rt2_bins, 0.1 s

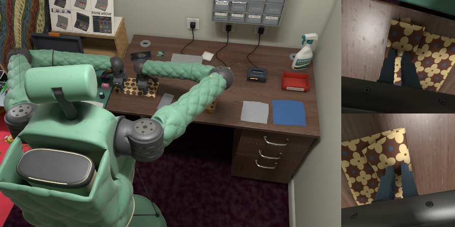R 705 -36 195, 1 -1 -100, -100 0 -1, 12. L 707 116 194, 0 1 -100, 100 0 0, 12. Base. Camera -483 -491 1673, 57 15 -81, 19 -98 -5

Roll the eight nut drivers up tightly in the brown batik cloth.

0 127 128 127 128 128 128 227 127 128 127 128 128 128 228 128 128 128
